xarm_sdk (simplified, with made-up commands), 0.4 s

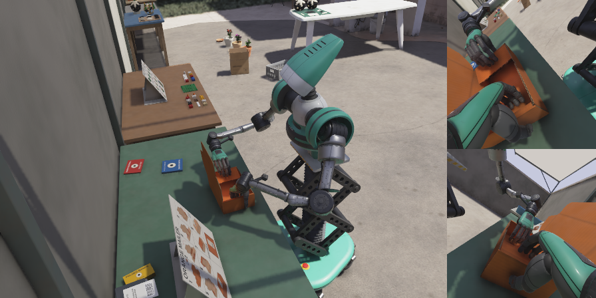R 429 -110 63, -9 49 -86, 0 87 50, 53, tips 15 11 125, 21 76 126, 4 81 125, -12 75 122, -28 78 109. L 406 94 19, -2 6 -100, -8 99 7, 47, tips 15 -16 124, 21 -78 125, 4 -78 125, -13 -78 121, -28 -80 109. Base. Camera 722 1332 1122, -16 -83 -53, -97 24 -8
right.set_servo_cartesian([429.3, -109.8, 62.6, 150.1, -4.7, -177.5])
right.set_gripper_position(466)
right.move_thumb(15.4, 10.9, 124.5)
right.move_index(20.9, 75.7, 125.7)
right.move_middle(4.0, 81.4, 124.9)
right.move_ring(-12.1, 75.3, 121.8)
right.move_little(-27.7, 77.6, 109.4)
left.set_servo_cartesian([406.0, 93.7, 19.3, 176.2, -1.1, -175.4])
left.set_gripper_position(416)
left.move_thumb(15.0, -16.0, 124.4)
left.move_index(20.9, -77.8, 125.4)
left.move_middle(3.9, -78.1, 125.2)
left.move_ring(-12.6, -78.1, 121.4)
left.move_little(-27.9, -80.3, 109.0)
base.move(0.0, 0.0, 0.0)

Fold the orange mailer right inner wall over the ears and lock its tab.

right.set_servo_cartesian([430.1, -111.2, 51.2, 157.4, -8.9, -177.6])
right.set_gripper_position(370)
right.move_thumb(15.4, 18.8, 124.5)
right.move_index(20.9, 69.9, 124.8)
right.move_middle(3.9, 80.3, 125.2)
right.move_ring(-12.7, 74.8, 121.8)
right.move_little(-27.7, 73.6, 109.4)
left.set_servo_cartesian([403.7, 97.2, 4.5, 174.1, -2.2, -175.3])
left.set_gripper_position(428)
left.move_thumb(15.3, -19.0, 123.8)
left.move_index(21.0, -78.7, 125.6)
left.move_middle(4.0, -86.0, 129.1)
left.move_ring(-12.5, -78.2, 121.3)
